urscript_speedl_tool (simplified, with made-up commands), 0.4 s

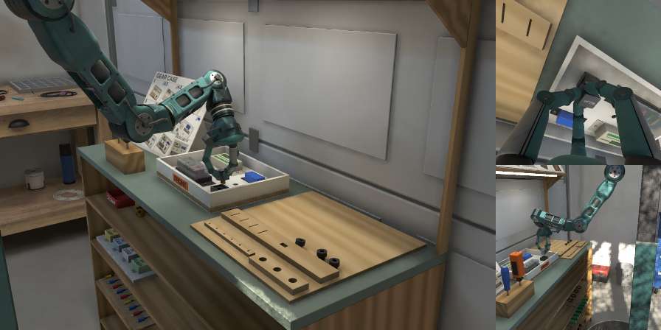R -64 460 1283, -2 100 3, -54 -4 84, 14, tips 0 -4 150, 18 10 151, -18 11 151. Base. Camera 1389, 0 32 95, 100 1 0

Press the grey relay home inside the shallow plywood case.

speedl(in_tool([0.008, 0.026, 0.017, 0.00, -0.02, 0.00]), a=5)
rq_move(255)
set_thumb([0.000, 0.000, 0.000])
set_index([0.000, 0.000, -0.002])
set_middle([0.000, 0.000, 0.000])
set_base([0.000, 0.000, 0.000])
